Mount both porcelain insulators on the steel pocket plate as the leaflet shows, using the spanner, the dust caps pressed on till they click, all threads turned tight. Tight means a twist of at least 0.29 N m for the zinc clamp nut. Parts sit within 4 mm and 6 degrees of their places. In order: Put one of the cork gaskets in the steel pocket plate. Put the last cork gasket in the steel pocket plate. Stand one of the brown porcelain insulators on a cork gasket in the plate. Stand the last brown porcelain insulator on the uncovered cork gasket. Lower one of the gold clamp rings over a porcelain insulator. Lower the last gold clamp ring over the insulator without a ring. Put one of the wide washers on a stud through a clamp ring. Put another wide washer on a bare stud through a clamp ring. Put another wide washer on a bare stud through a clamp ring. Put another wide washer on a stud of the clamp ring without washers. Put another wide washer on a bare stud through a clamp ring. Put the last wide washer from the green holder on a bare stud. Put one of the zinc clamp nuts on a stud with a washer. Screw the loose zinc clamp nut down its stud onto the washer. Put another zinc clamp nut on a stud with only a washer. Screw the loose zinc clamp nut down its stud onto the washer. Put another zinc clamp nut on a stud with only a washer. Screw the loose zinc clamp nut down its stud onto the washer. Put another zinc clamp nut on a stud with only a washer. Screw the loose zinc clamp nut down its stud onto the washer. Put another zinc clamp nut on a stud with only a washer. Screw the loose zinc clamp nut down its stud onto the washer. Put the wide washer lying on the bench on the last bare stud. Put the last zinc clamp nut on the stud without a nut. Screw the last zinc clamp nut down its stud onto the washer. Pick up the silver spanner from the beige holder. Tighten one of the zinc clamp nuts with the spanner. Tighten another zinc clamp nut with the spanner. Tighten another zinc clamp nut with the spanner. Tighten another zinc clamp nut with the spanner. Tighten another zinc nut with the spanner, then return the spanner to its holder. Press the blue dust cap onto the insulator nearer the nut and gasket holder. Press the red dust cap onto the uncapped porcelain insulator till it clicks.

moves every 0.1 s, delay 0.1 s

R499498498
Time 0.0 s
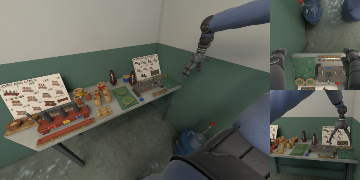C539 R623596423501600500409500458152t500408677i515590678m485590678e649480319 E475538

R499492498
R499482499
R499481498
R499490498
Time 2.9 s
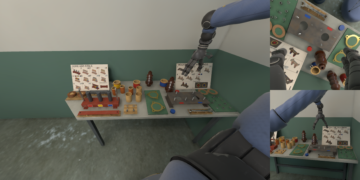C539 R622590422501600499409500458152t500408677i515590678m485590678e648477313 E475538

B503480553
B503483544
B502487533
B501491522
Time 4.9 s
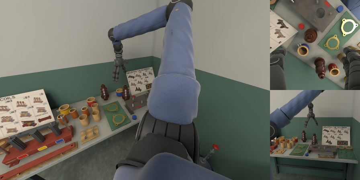C533 R459592452501600500461500408152t500408677i515590678m485590678e548480392 E433532

hold
hold
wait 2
R509503503500504500500t500503500i500497500m500497500
R520509510500508500500t500512500i500489500m500489500
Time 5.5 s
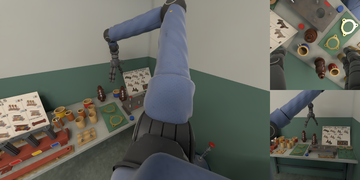C533 R458592452501600500461500408152t500408677i515590678m485590678e549480392 E432532

R535517518500514500500i500488500m500488500e517514505
R547523525500519500500t500510499i500489499m500489499e517510501
R552526527501522500500t500507499i500490499m500490499e520515503
R552526527501522500500t500507500i500490500m500490500e523523507
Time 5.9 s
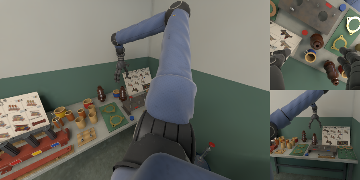C533 R475602462500600500440500420131t500422677i515575678m485575678e558485393 E432532

R552526528501522500500t500506500i500495500m500495500e522526508
R552527527501522499500t500507500i500496500m500496500e519526508
R552527527501522499500t500502501i500494500m500494500e517525508
R551526527501522500500t500498500i500498500m500498500
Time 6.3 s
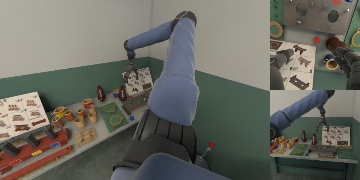C533 R500617476500600499414500448113t500430677i515566678m485566678e568496395 E432532

R552526528501522499500t500499500i500498500m500498500
R552526528501521499500t500512501i500492501m500492501
R552526527501521499500t500503500i500501500m500501500
R552526527501522499500i500503500m500503500
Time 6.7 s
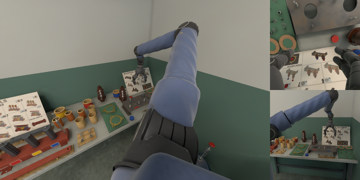C533 R522630489500600499402500479103t500436678i515561679m485561679e574506397 E432532

R552526527501522500500t500496499
R550525526501521500500
R538518520501516499500
R525511513501510499500
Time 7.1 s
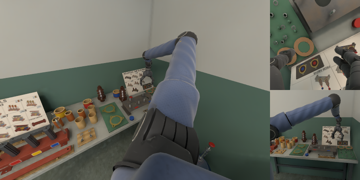C533 R542641501499600499400499510112t500432677i515566678m485566678e576516400 E432532

R512504505502505499500
hold
hold
hold
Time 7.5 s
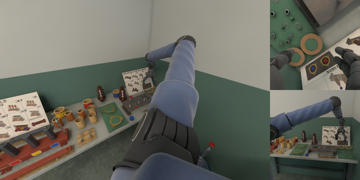C533 R545642502500600500401500514112t500432677i515566678m485566678e577518400 E432532

hold
hold
R500498499500500500500
R499498500
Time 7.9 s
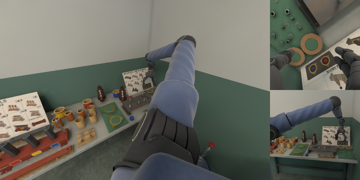C533 R545643503500600500401500514112t500432677i515566678m485566678e576518400 E432532

hold
hold
hold
R500500498
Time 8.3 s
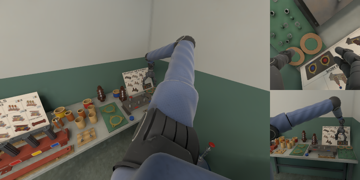C533 R545643503500600500401500514112t500432677i515566678m485566678e576518401 E432532

R500506498e494514505
R500513498e494522504
R500518498e495527504
R501516499e496525504
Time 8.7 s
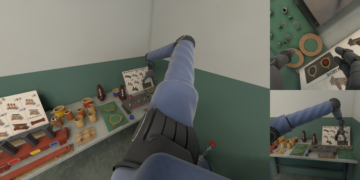C533 R545643503500600500401500514112t500432677i515566678m485566678e576518401 E432532

R501509499e496519505
hold
hold
hold
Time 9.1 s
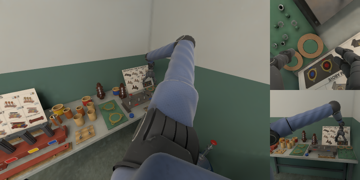C533 R545643503500600500401500514112t500432677i515566678m485566678e576518401 E432532

hold
hold
hold
hold
hold
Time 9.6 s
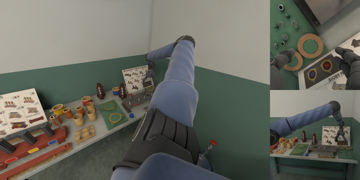C533 R545643503500600500401500514112t500432677i515566678m485566678e576518401 E432532

hold
R500498498
R501497497
hold
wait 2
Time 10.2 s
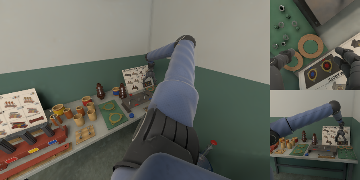C533 R545642503500600500401500514112t500432677i515566678m485566678e576517401 E432532

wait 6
R502502498
R504507498
R507513498
R509517498
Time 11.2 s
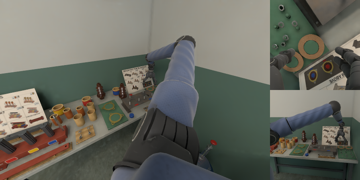C533 R546645503500600500401500514112t500432677i515566678m485566678e577519401 E432532

R509519497
R507518497
R504513497
R502508498
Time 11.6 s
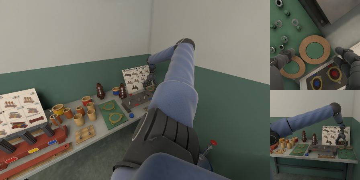C533 R550654502500600500401500514112t500432677i515566678m485566678e577523402 E432532

hold
hold
hold
hold
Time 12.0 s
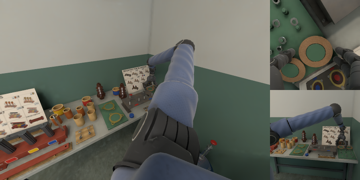C533 R550656502500600500401500514112t500432677i515566678m485566678e578523402 E432532

R500499499
R500501499
R500503498
R500503498
R501503498
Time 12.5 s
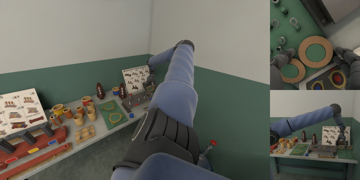C533 R550657502500600500401500514112t500432677i515566678m485566678e577524402 E432532

R501502499
R500498499
hold
hold
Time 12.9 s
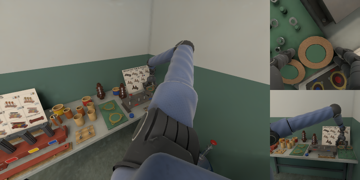C533 R550657502500600500401500514112t500432677i515566678m485567678e577524402 E432532

R500498498
hold
hold
Rt500510500i500494500m500493500
R500498499t500514500i500488500m500488500
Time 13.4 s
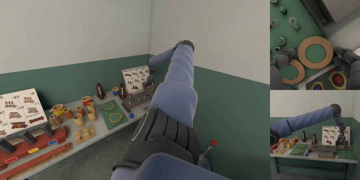C533 R550657502500600500401500514109t500434677i515565678m485566678e577524402 E432532

Ri500488500m500488500
Rt500499500i500501500m500501500
Rt500501500i500501500m500501500
Rt500502500
Rt500505500i500497500m500497500
Rt500505500i500496500m500496500
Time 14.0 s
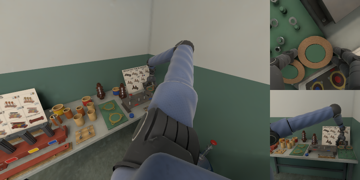C533 R549657502500600500401500514094t500442677i515558678m485558678e577524402 E432532

hold
Ri500496500m500495500
hold
Rt500505500
Ri500496500
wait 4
R501499498
hold
hold
R501497498
R501495498
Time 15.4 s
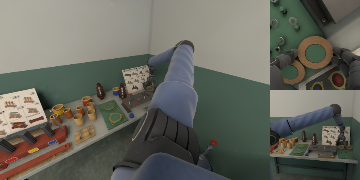C533 R550657502500600500401500514094t500442677i515558678m485558678e577524402 E432532

R500491497
R497486493
R489474480
R480464465499500500500
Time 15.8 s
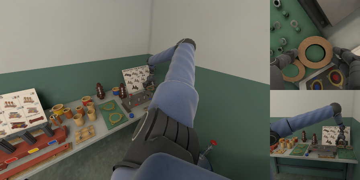C533 R547651498500600500401500514094t500442677i515558678m485558678e580518399 E432532

R476459458
R474459456
R475462457
R473465457
